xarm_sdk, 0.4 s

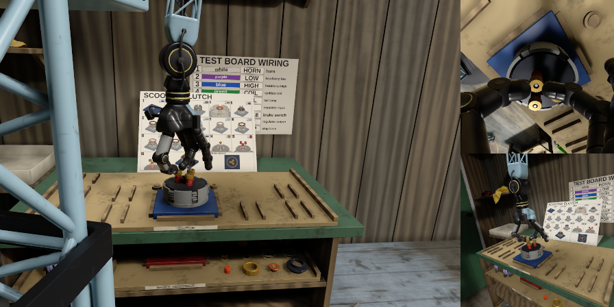R 525 -45 111, 0 0 -100, 93 -37 0, 13, tips 0 -20 158, 30 96 176, 0 16 160, -30 94 176. Camera -281 -303 405, 95 15 -28, 16 -99 4
arm.set_servo_cartesian([524.7, -45.3, 111.4, 179.8, 0.2, 68.4])
arm.set_gripper_position(71)
arm.move_thumb(0.0, -20.1, 157.8)
arm.move_index(30.3, 95.8, 175.9)
arm.move_middle(0.0, 16.0, 159.7)
arm.move_ring(-30.3, 94.2, 175.8)

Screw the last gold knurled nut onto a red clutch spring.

arm.set_servo_cartesian([523.9, -46.3, 110.6, 179.9, 0.1, 14.2])
arm.set_gripper_position(0)
arm.move_thumb(0.0, -15.4, 155.7)
arm.move_index(30.3, 95.4, 176.1)
arm.move_middle(0.0, 9.9, 156.9)
